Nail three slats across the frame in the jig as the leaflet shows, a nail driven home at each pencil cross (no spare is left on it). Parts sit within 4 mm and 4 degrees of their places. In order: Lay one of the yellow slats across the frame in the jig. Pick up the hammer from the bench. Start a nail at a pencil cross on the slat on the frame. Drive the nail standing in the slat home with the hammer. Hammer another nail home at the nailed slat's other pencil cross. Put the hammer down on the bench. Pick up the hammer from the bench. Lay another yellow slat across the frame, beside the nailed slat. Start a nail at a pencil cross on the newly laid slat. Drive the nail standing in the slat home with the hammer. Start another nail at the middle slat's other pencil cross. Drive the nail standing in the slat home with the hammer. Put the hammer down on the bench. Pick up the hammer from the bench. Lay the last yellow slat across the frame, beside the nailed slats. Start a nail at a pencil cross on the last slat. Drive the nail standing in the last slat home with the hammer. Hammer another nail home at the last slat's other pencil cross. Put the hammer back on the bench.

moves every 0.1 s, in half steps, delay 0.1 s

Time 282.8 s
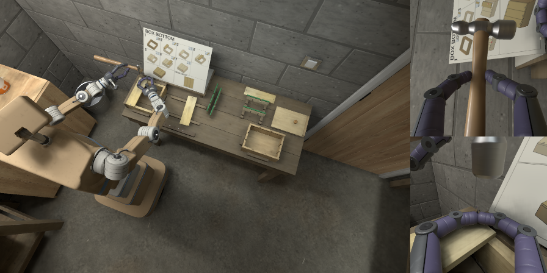C572 R392826459451507587587500550000t500492630i500505630e418792349 L374806460579496561502600504015t500516645i500484646e274807383

L510324494493500459500
L501424494
L498490498499500496500
hold
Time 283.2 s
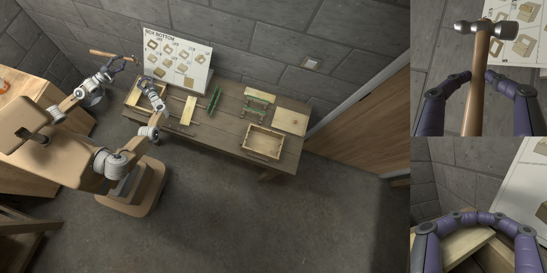C572 R392826459450507587587500550000t500493630i500505630e418792349 L376779460577481561524597501015t500516645i500484647e278805384

hold
hold
L498498498503500497500
L497520497506500499500
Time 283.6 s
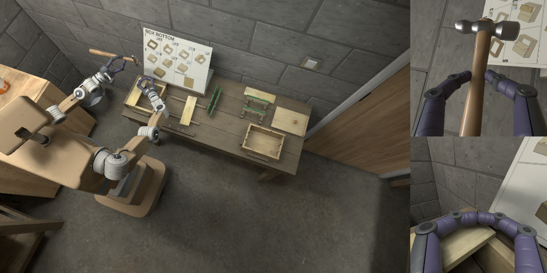C572 R392826459450507587587500550000t500493630i500505630e418792349 L376779460577480561524597501015t500516645i500484647e278805384

L492634500510500529500
L485712503511500550500
L492538500502500509500e491498504
L510320494493500457500e520488513
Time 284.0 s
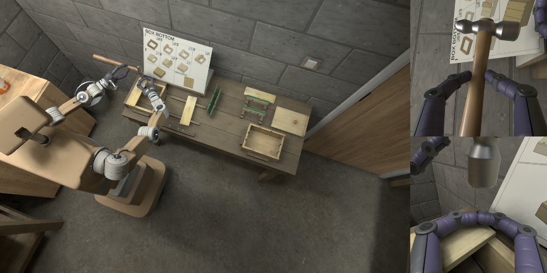C572 R392826459451507587587500550000t500493630i500505630e418792349 L374805460580491560506600507016t500516645i500483647e275807382

L512318494493500457500
L503432495
L498490498499500496500
hold
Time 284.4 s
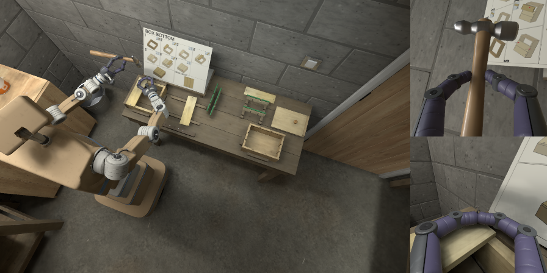C572 R392826459450507587587500550000t500493630i500505630e418792350 L375779460576477560526596503015t500516645i500484646e277805383

hold
hold
R499498496498500500500
R501498494496500499500
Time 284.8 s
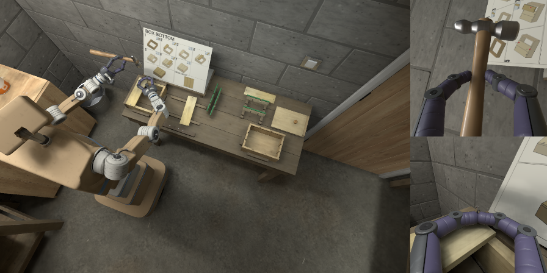C572 R392826459451507587587500550000t500493630i500505630e418792350 L375779460576477560527596503015t500516645i500484646e277805383

hold
hold
hold
R503496495
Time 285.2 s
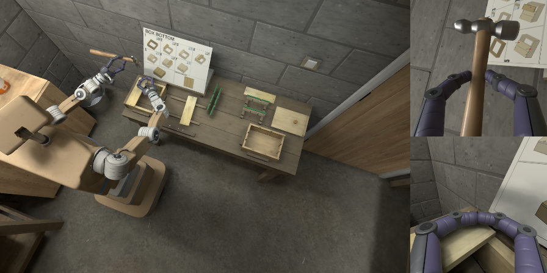C572 R392826459450509586587500550000t500493630i500505630e418793349 L375779460576477560527596503015t500516645i500484646e277806383

hold
hold
hold
hold
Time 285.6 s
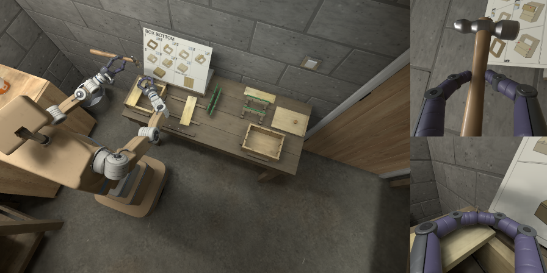C572 R393826459450509586587501550000t500493630i500505630e418793349 L375779460576477560527596503015t500516645i500484646e277806383

R503496497
R505496497
hold
hold
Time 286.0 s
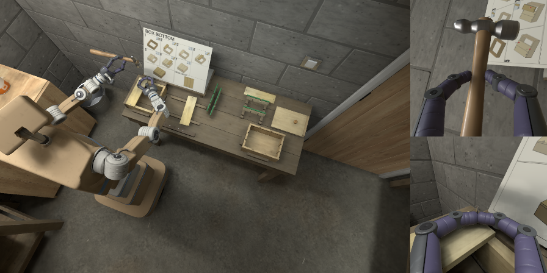C572 R393826459450509586587501550000t500492630i500504630e419792349 L375779460576477560527596503015t500516645i500484646e277806383

hold
R505496497
R507496497
hold
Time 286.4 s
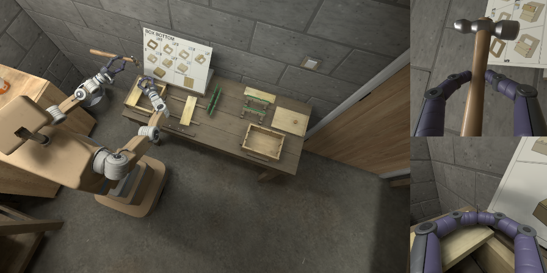C572 R393826459450509586587501550000t500492630i500504630e419792349 L375779460576477560527596503015t500516645i500484646e277806383

hold
hold
hold
R497494493
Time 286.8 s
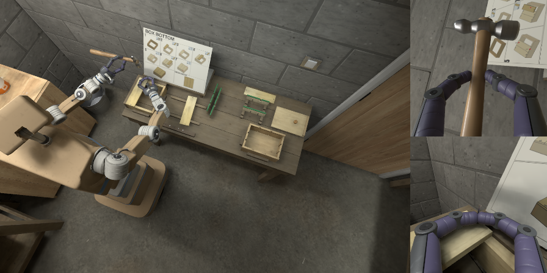C572 R394826459450509586587501550000t500492630i500505630e419791350 L375779460576477560527596503015t500516645i500484646e277806383

R497492493
R497490493
R495492495502500500500
R493494496504500501500
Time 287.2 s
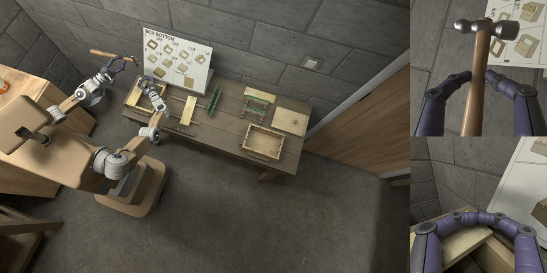C572 R393825459451509586587501550000t500493630i500505630e419793348 L375779460576477560527596503015t500516645i500484646e277806383

hold
R497494495
hold
hold
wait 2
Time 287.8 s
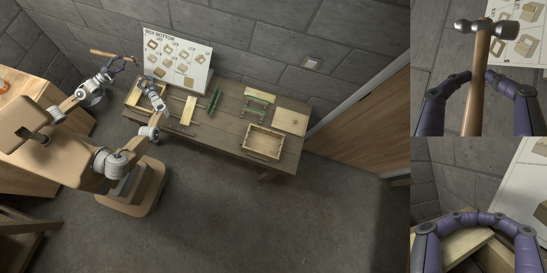C572 R393825459450507587587500550000t500493630i500505630e418792349 L375779460576477560527596503015t500516645i500484646e277806383

R495494493
L498494498
hold
hold
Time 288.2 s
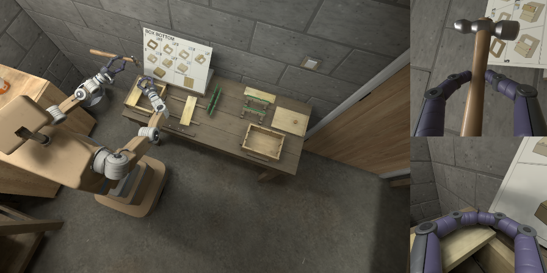C572 R392825459450507587587500550000t500493630i500505630e418793349 L375779460576477560527596503015t500516645i500484646e277806383

hold
L498494500
L497492503497500497500
hold
hold
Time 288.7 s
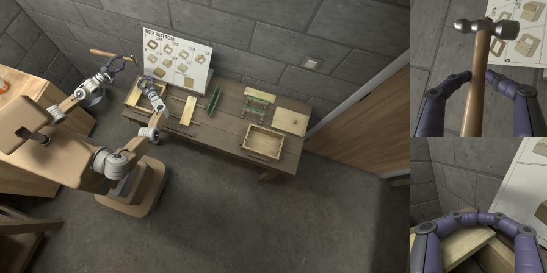C572 R392825459450507587587500550000t500493630i500505630e418793349 L375779460576477561527596502015t500516645i500484646e277805383

hold
L496632499507500532500
L491724502510500556500
L492552500501500513500
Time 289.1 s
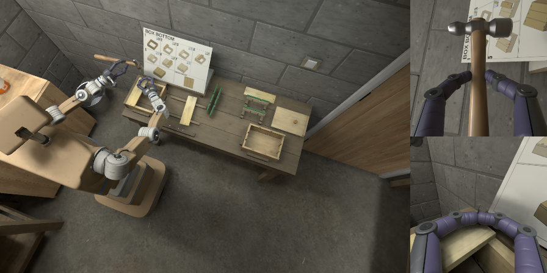C572 R393825459450507587587500550000t500493630i500505630e418793349 L375798460579488560512599504015t500516646i500484646e276806383

L503326495493500459500
L504318493493500457500
L501426494
L498492498
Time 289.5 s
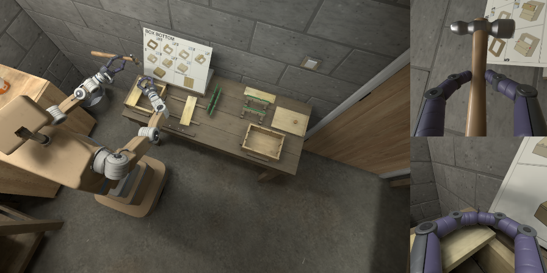C572 R393825458450507587587500550000t500493630i500505630e418793349 L375779460576478561527596502015t500516646i500484646e278806383

R497494497
hold
hold
R497492493 L505492497500500502500
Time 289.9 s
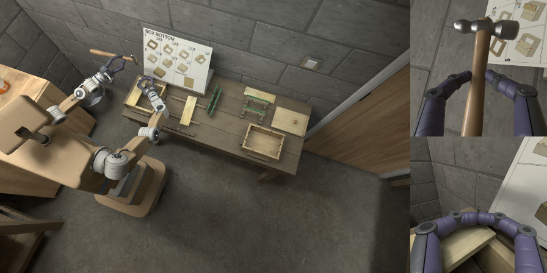C572 R392825459450507587587500550000t500493630i500505630e418793348 L375779460576477561527596502015t500516646i500484646e278806383

L511488496501500504500
R499492496 L507488495
L500492498500500500500
hold
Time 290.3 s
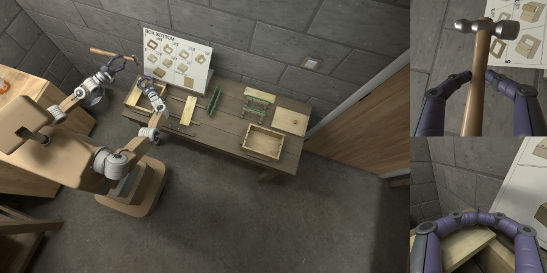C572 R392825459450507587587500550000t500493630i500505630e418794348 L376778460577479561524597503015t500516646i500484646e278805384

hold
L491632502507500532500e475504502
L487724505510500554500e469506499
L491552502502500511500
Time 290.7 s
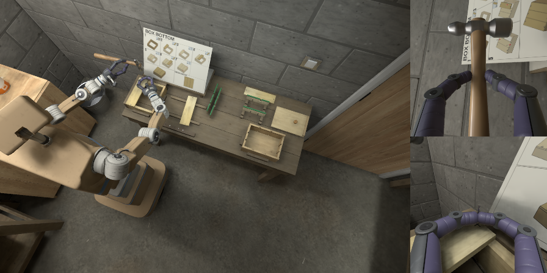C572 R392825459450507587587500550000t500493630i500505630e418794348 L376797461579490560508600505015t500516646i500485646e276805384

L508324494493500459500i500539475
L511318488491500459500
L504428491496500483500
hold
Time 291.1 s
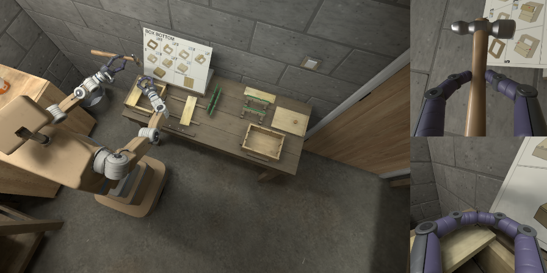C572 R392825458450507587587500550000t500493630i500505630e418794348 L377777460577480561524597502015t500516646i500484646e278805384

hold
hold
L498496498
Rt500502499i500494496
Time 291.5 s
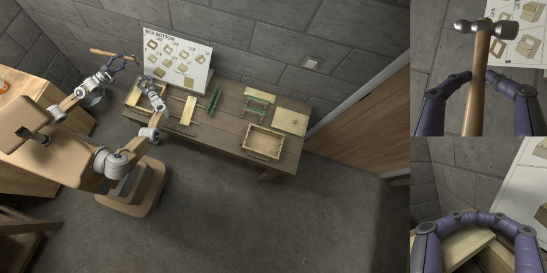C572 R392825459450507587587500550000t500493630i500505630e418794348 L376778460577479561524597502015t500516646i500484646e278805384

R497496493
R497498495
R499498496
R501498496
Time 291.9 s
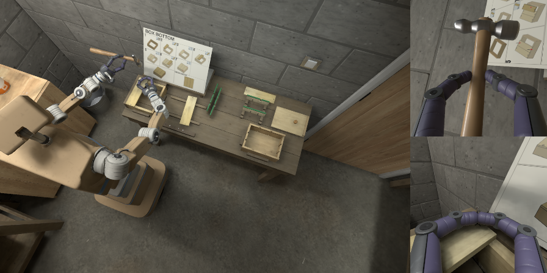C572 R392825459450507587587500550000t500493630i500505630e418794348 L376778460577479561524597502015t500516646i500484646e278805384

hold
hold
hold
hold
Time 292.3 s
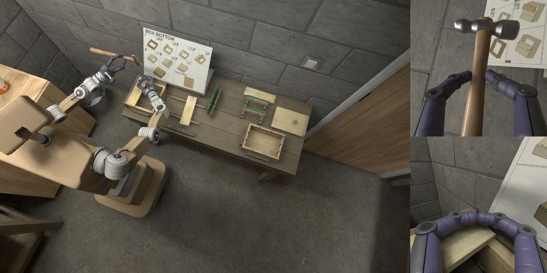C572 R393825459450507587587500550000t500493630i500505630e418793348 L376778460577479561524597502015t500516646i500484646e278805384

R499496494
hold
hold
hold
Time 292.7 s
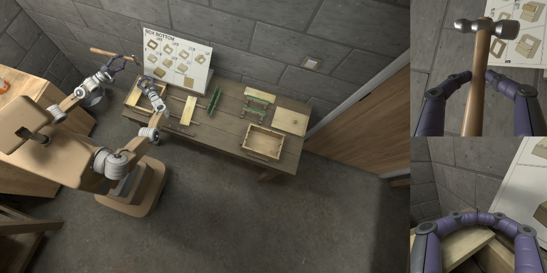C572 R393825459450507587587500550000t500493630i500505630e418793348 L376778460577479561524597502015t500516646i500484646e278805384

R499496496502498500500
R495494495502496500500
R489496495502490502500e500456537
R498498498502488502500e493440550
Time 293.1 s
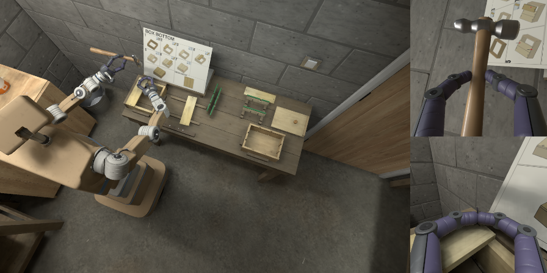C572 R392825459448506586586500552000t500492630i500505630e419792350 L376778460577479561524597502015t500516646i500484646e278805384

R497494495500500500500
R497492495
hold
hold
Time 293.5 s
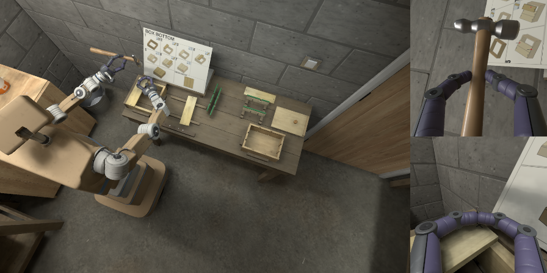C572 R391825459447506585585501553000t500492630i500505630e419789352 L377778460577479561524597502015t500516646i500484646e278805384

hold
hold
R497490493497496497500
R497488493495494495500
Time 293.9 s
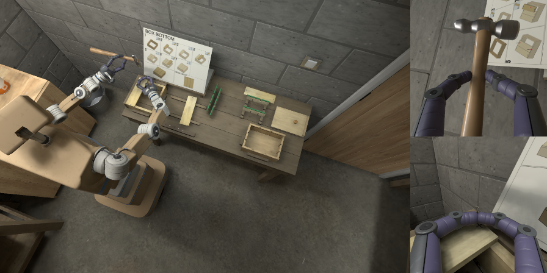C572 R391825459447506584585501553000t500492630i500505630e419789352 L376778460577479561524597502015t500516646i500484646e278805384

R499488494
hold
hold
hold
R495494493 L497494495 B501500500
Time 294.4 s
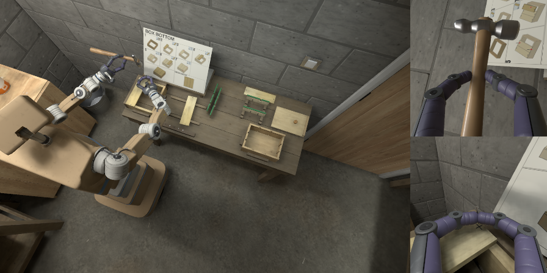C572 R391824459445509583583500555000t500492630i500505630e420788352 L376778460577479561524597502015t500516646i500484646e278805384

R492494488 L494494490 B503499500
R488494483 L491496488 B507498500
R486494478 L489496483 B510497500
R486496478 L488496481 B511497500
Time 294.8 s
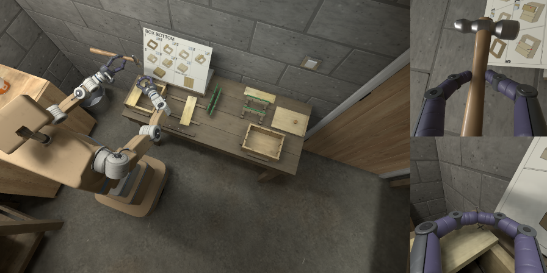C572 R391824458445509583583500555000t500492630i500505630e421792350 L376778460577479561524597502015t500516646i500484646e278806385

R486496478 L486496478 B511497500
R486494478 L486494480 B510497500
R489494483 L489494485 B508498500
R494496490
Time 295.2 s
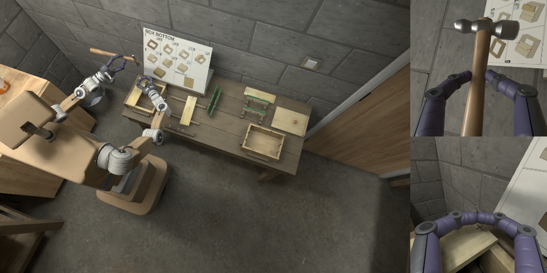C572 R391824459445509583583500555000t500492630i500505630e422799348 L376778460577480561524597502015t500516646i500484646e278808386

hold
hold
hold
hold
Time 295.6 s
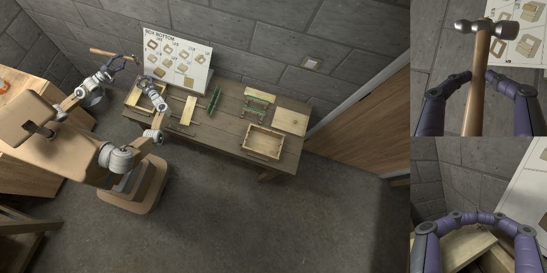C572 R391823459445509583583500555000t500492630i500505630e422800347 L376777460577479561524597502015t500516646i500484646e278808386

hold
hold
hold
R494496499502486500500
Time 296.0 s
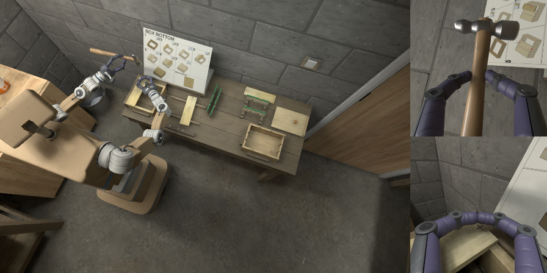C572 R391824459445509583583500555000t500492630i500505630e422800347 L376778460577479561524597502015t500516646i500484646e278808386

R494498499502474502500
R507496497502482502500e513414571
R515494495502494500500
R506498491503498503500
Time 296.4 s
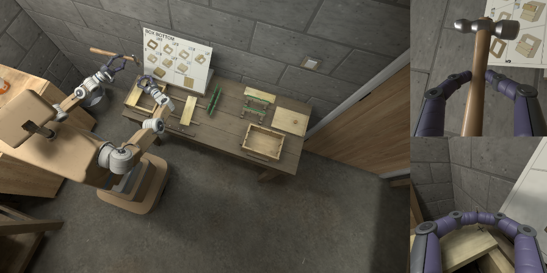C572 R391824459436507576576500565000t500493630i500505630e425786359 L376778461577479561524597502015t500516646i500484646e278808386

R504498493503500503500
hold
R497494493502500500500
R497494493
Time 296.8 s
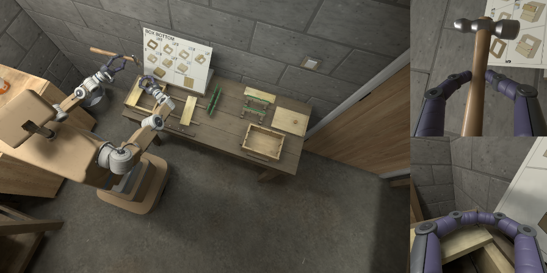C572 R392824459435504576576500565000t500493630i500505630e424784361 L376778460577479561524597502015t500516646i500484646e278808386

hold
hold
R497496493
R495496493
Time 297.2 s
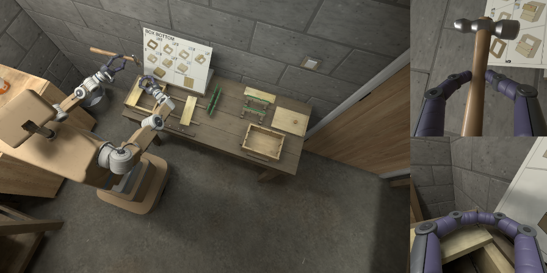C572 R392824459435503576576500565000t500493630i500505630e424784361 L376778460577479561524597502015t500516646i500484646e278808386

R495498493
R497498493
hold
hold
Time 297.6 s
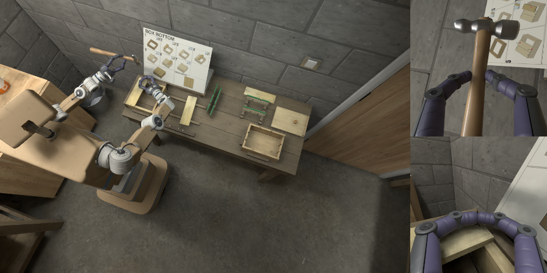C572 R392825459435504576576500565000t500492630i500505630e424784361 L376778460577479561524597502015t500516646i500484646e278808386

hold
R499496494
hold
hold
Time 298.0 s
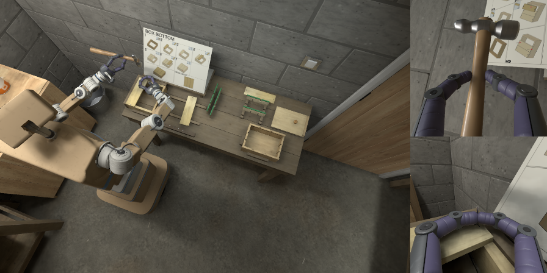C572 R392825459435504576576500565000t500492630i500505630e424784361 L376778460577479561524597502015t500516646i500484646e278808386

hold
L493500496
L487504495498500498500
L489504495
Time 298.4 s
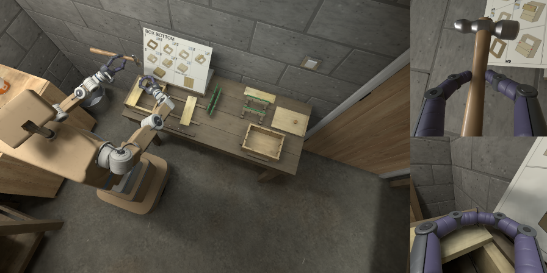C572 R392825459435504576576500565000t500492630i500505630e424784361 L376778460577479561524597502015t500516646i500484646e277808386

R499496494
hold
hold
L496630501507500532500
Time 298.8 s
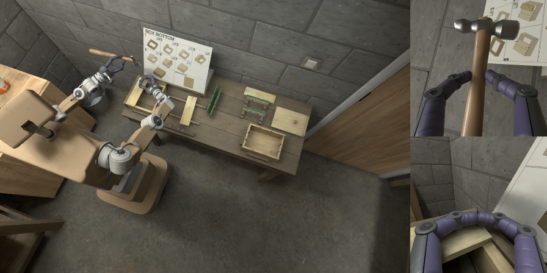C572 R392825459435504576576500565000t500493630i500505630e424784361 L375779460577479561525597502015t500516646i500484646e276809385

L491724504510500556500
Rt500501500i500493495 L492554500501500513500
L506322493493500457500
L508324492493500459500
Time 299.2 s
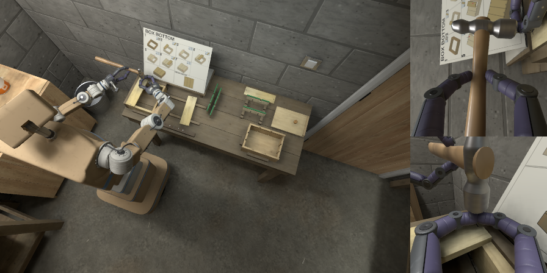C572 R392825459435504576576500565000t500492630i500504630e424784361 L374801461579491560507600505016t500517646i500485646e273810384

L503428495496500483500
L498490498499500496500
hold
hold
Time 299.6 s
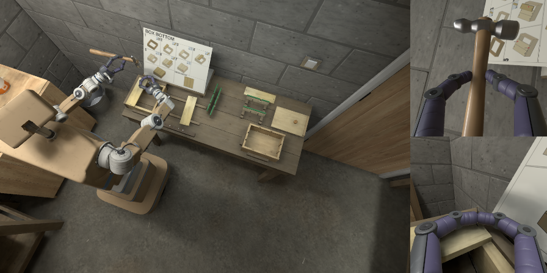C572 R392825459435504576576500565000t500492630i500504630e424784361 L375779460577480561525597502015t500517646i500485646e277809385

hold
R495494493500500500500
R497492493e510508490
R498492491500500500500e511514486
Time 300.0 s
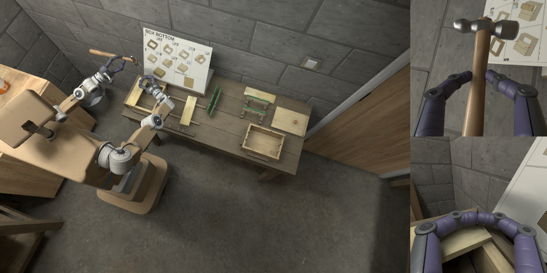C572 R392825459435505576576500565000t500492630i500504630e424784361 L375779460577479561525597502015t500517646i500485646e277809385

R496494489
hold
hold
R497496495
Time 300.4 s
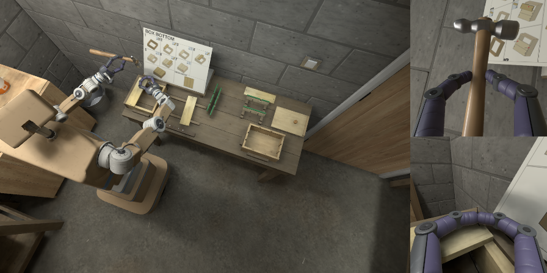C572 R392825459435505576576500565000t500492630i500504630e426786359 L375779460577479561525597502015t500517646i500485646e277809385

R497498495
hold
hold
R499498494
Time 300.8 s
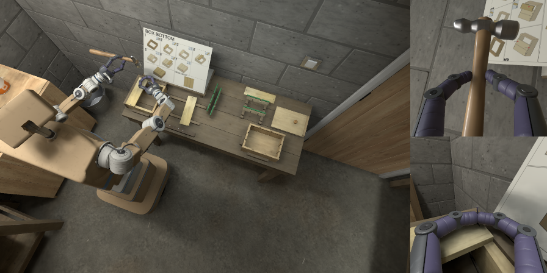C572 R392825459435505576576500565000t500492630i500504630e425786360 L375779460577479561525597502015t500517646i500485646e277809385

hold
hold
hold
hold
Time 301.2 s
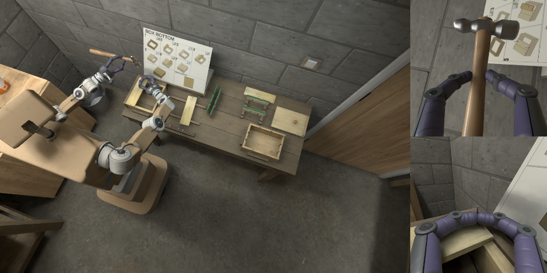C572 R392825459435505575576500565000t500492630i500504630e425786360 L375779460577479561525597502015t500517646i500485646e277809385

L498496498498500500500i500537477
R499498496 L498498500496500501500
hold
R499498494
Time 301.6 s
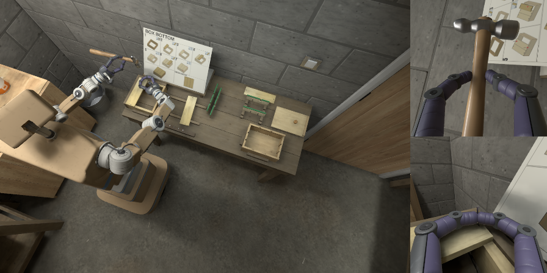C572 R392825459435505575576500566000t500492630i500504630e425785360 L375779460577481561524597500015t500517646i500485646e277809385

L498496498500500500500
hold
hold
L496630501507500532500e476502499
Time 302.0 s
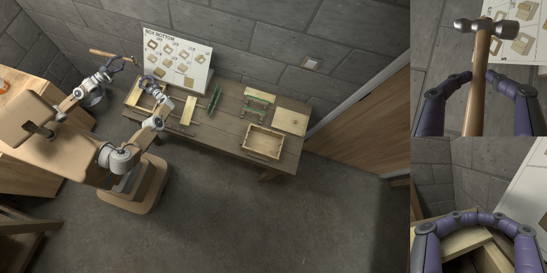C572 R392825459435505575576500566000t500492630i500504630e425785360 L374780460577482561523597500015t500517646i500485646e276809385

L491724502510500554500e468504495
L494552499502500511500
Rt500503498i500495497 L505324495491500459500
L506324493490500461500
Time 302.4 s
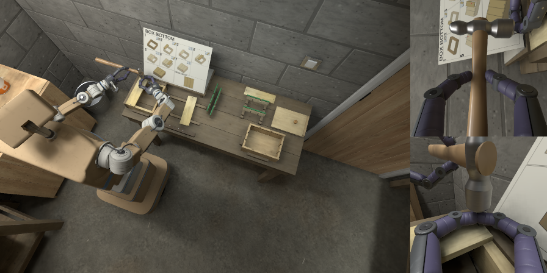C572 R392825459435505575576500565000t500492630i500504630e425785360 L374795461579490561511599503016t500517646i500484646e275809385

L501428494498500483500
hold
hold
hold
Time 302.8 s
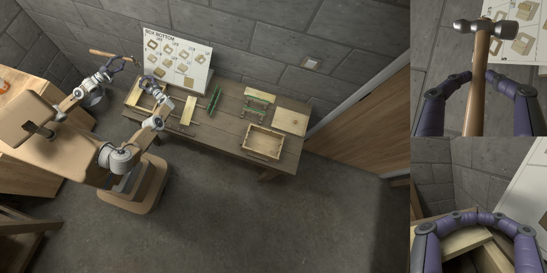C572 R392825459435505575576500566000t500492630i500504630e425785360 L375779460577482561523597500015t500516646i500484646e276809385

hold
L498498498
L498500498500500500500
L498500498
